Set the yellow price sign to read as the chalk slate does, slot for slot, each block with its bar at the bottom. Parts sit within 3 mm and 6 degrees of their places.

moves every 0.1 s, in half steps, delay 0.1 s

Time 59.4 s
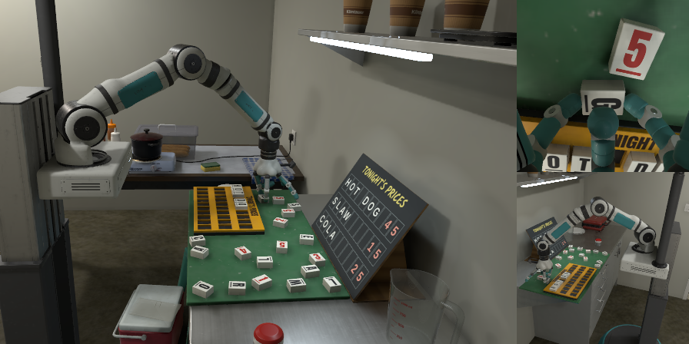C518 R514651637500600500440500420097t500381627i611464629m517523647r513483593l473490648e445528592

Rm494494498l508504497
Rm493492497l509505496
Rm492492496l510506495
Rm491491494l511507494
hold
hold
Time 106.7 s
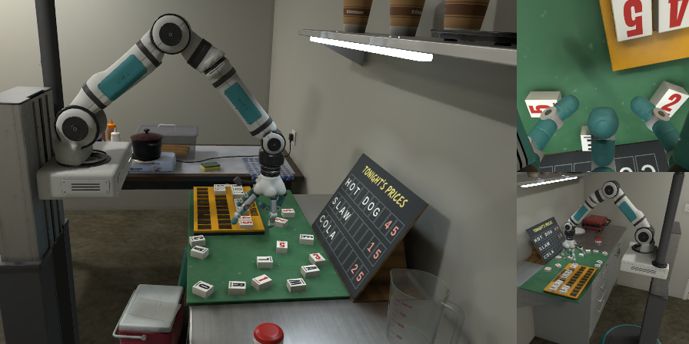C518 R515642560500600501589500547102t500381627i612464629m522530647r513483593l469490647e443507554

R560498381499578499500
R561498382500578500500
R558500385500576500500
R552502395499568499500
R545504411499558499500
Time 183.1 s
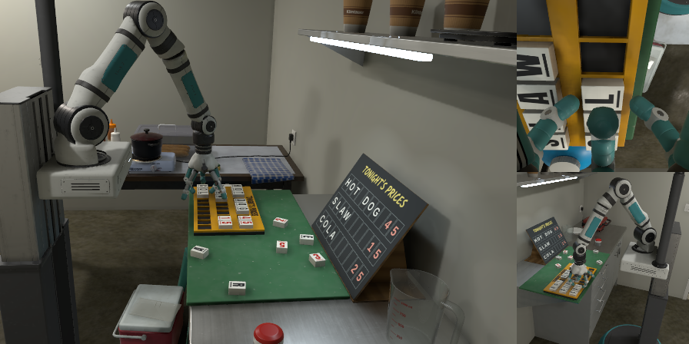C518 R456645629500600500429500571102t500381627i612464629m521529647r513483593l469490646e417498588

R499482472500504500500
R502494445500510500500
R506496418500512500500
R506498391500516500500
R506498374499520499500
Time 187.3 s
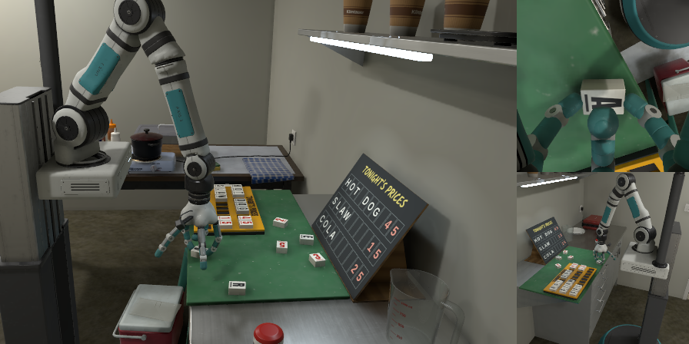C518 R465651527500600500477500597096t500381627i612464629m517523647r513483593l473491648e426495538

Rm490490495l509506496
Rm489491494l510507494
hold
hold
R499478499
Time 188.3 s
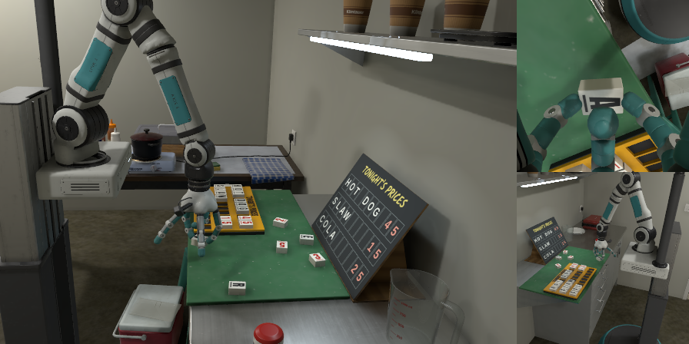C518 R464641529500600500483500599095t500381627i612464629m517520647r513483593l473491647e417489541

hold
R500498497
R499498501501504499500
R496498519501518499500
R496498540500534500500
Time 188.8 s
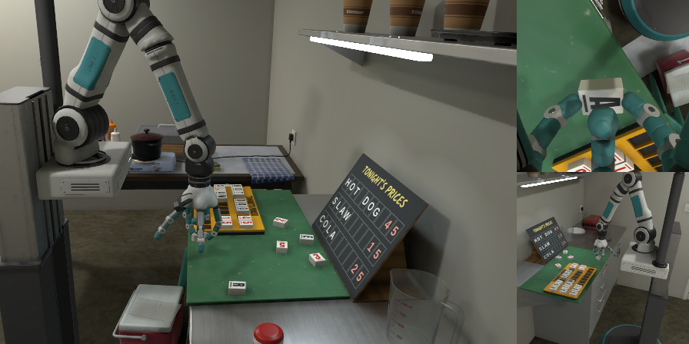C518 R464640530500600500485500599095t500381627i612464629m517520647r513483593l473491647e415489541

R495498564500550500500
R494500582500564500500
R492500588500570500500
R492498588500572500500
R492498588503572500500
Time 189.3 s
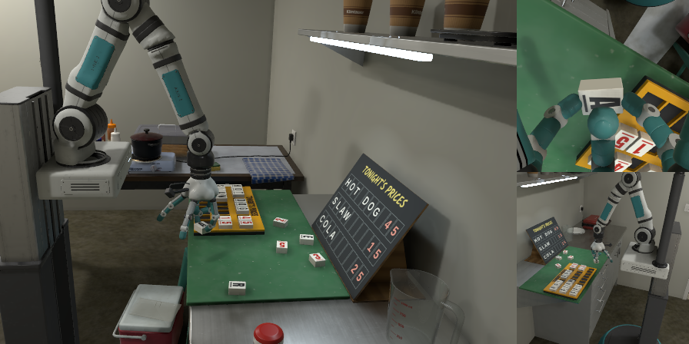C518 R463640548500600499534501594095t500381627i612464629m517520647r513483593l473491647e415488549

R492500588503572500500
R492500588503572500500
R492498588503572500500
R493498587501572501500
R493498587501572501500
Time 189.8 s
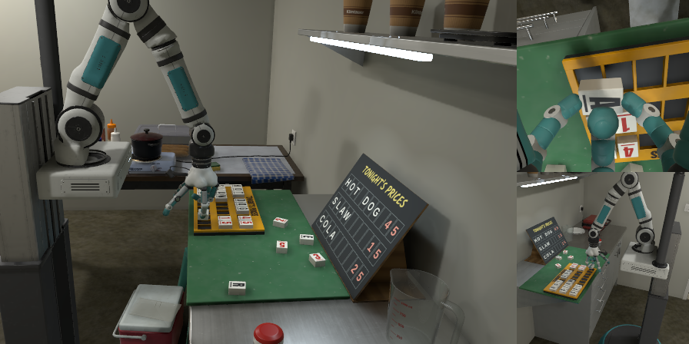C518 R461640573500600500586500551095t500381627i612464629m517520647r513483593l473491647e414488559

R493500589501572499500
R493498589501574499500
R492498591503574500500
R493498592503576500500
R495500594503576500500
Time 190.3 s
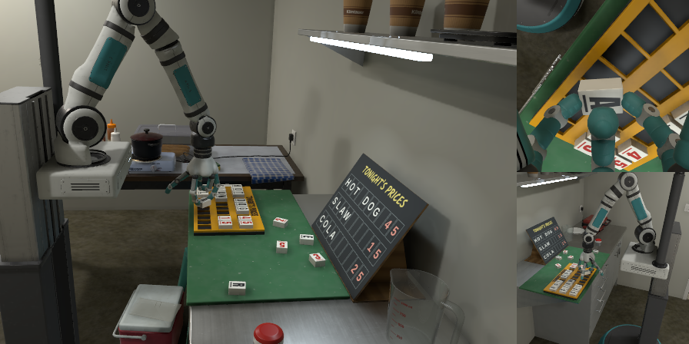C518 R459640598500600499599500484095t500381627i612464629m517520647r513483593l473491647e414490571

R493502589501574501500
R493504581501568501500
R495506561501552499500
R497508538501534499500
R498504517503516500500
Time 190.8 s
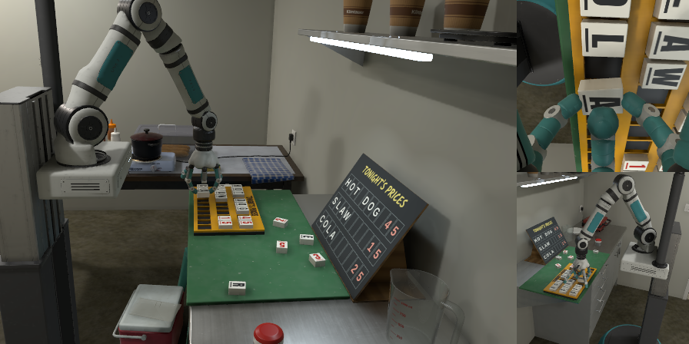C518 R457641621500600499569499428095t500381627i612464629m517520647r513483593l473491647e415495582

R497500503
hold
hold
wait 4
R498498496
hold
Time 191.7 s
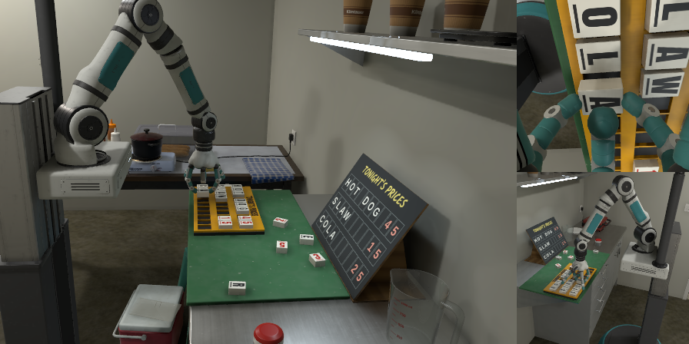C518 R457642624500600500564500423095t500381627i612464629m517520647r513483593l473491647e415495583

hold
hold
R499508499500502500500
R500518497
R500520497
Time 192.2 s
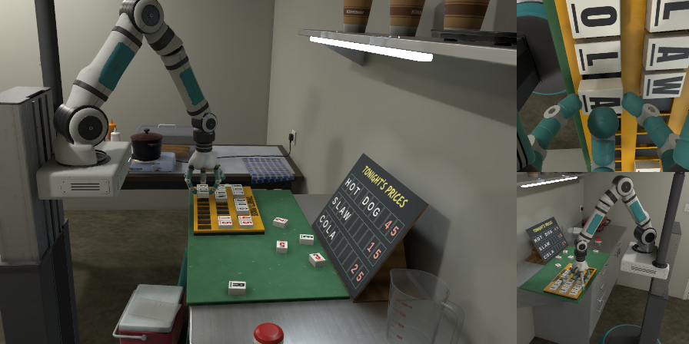C518 R457644624500600500563500423095t500381627i612464629m517520647r513483593l473491647e416496584

R500516497
R497512497
R497508497
R497504497
R499500499
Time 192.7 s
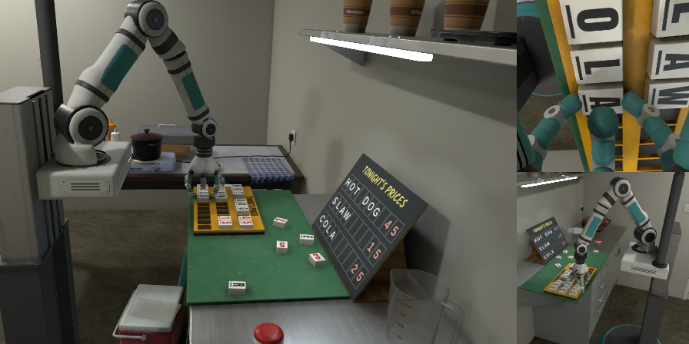C518 R457648623500600500563500423095t500381627i612464629m517520647r513483593l472491647e418498586

hold
hold
Rm505507500l493498500
Rm505507499l491497500
Rl491497499
Rm503505500l494498500
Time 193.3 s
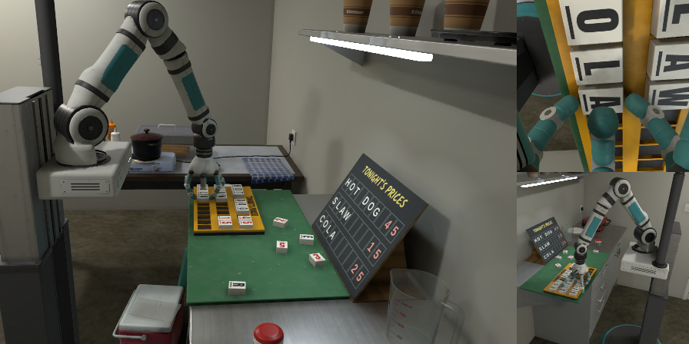C518 R457648623500600500563500423099t500381627i612464629m520525646r513483593l467489647e418498586

Rm500501501l499500500
Rm498500501
Rm498498501l502501500
hold
Rm499499500l501500500
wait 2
R499478499
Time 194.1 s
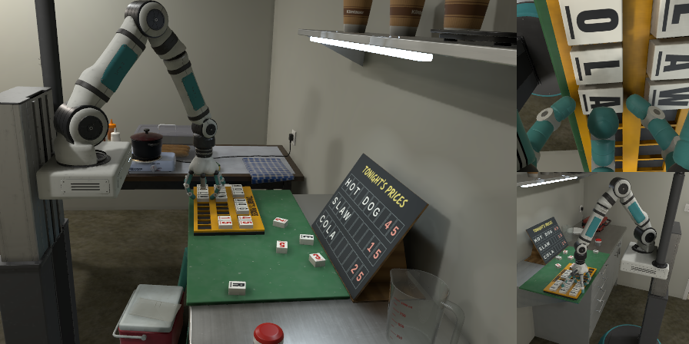C518 R457648623500600500563500423099t500381627i612464629m519526647r513483593l465489647e418498586

R500458497
R505464491500502500500
R519482485500506500500
R543494474500510500500
R564498464500512500500
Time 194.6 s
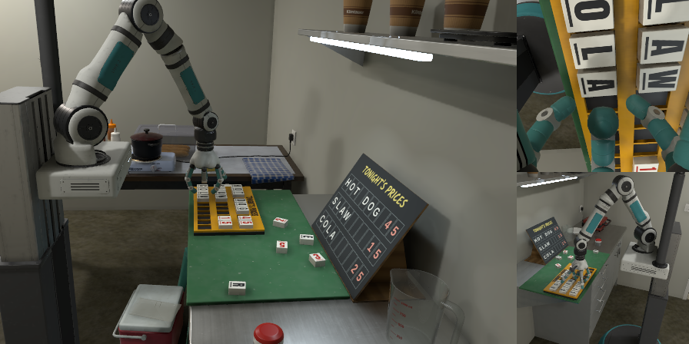C518 R459642622500600500562500421099t500381627i612464629m519526647r513483593l465489647e416495582

R583500452500516500500
R599498444499520499500
R604498441499522499500
R603498440500522500500
R603498440500522500500
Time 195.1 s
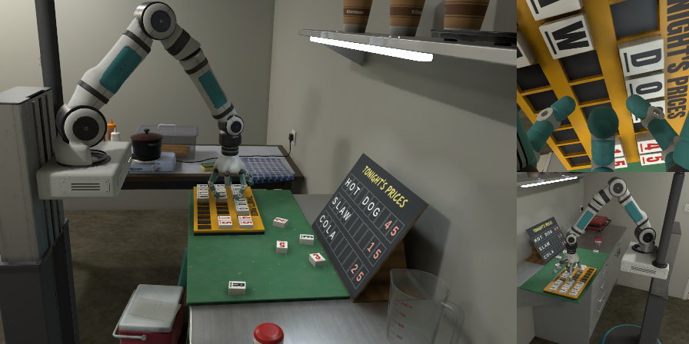C518 R483642610500600500548500412099t500381627i612464629m519526647r513483593l465489647e427500577

R604498441499522499500
R604498441500522497500
R601498441500522497500
R590500447499520499500
R576504456499516499500
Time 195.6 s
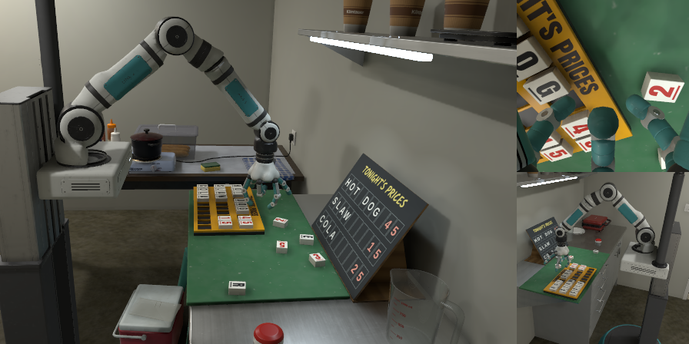C518 R513642595499600500528501404099t500381627i612464629m519526647r513483593l465489647e442509570

R555512467500510497500
R535516478501508499500
R517512488
R504502496
hold
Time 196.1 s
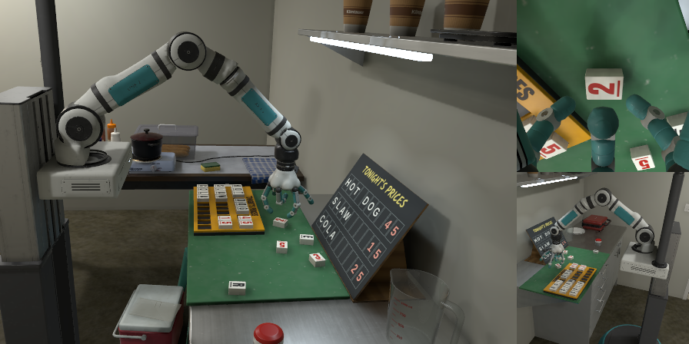C518 R527645587499600501519501402099t500381627i612464629m519526647r513483593l465489647e450518567

hold
R500514497
R504528496
R504528496
R500520497
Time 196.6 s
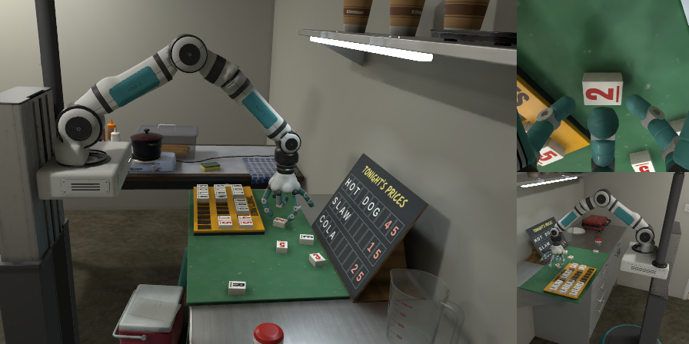C518 R527648587500600500519500402099t500381627i612464629m519526647r513483593l465489647e451520567

R497510497
hold
hold
R497498497500498500500m496495500l509503500
hold
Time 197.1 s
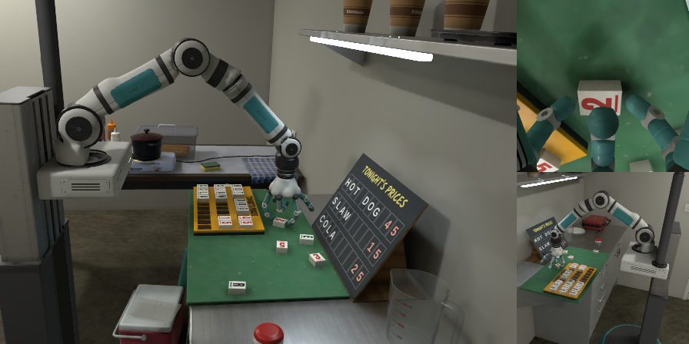C518 R528651587500600500519500402099t500381627i612464629m519526647r513483593l465489647e452522568

Rl508503500
Rm498498499l505502500
R499498499m498497498l508503499
Rm497496497l510504498
Rm495495496l512504496
Rm493494496l512505495
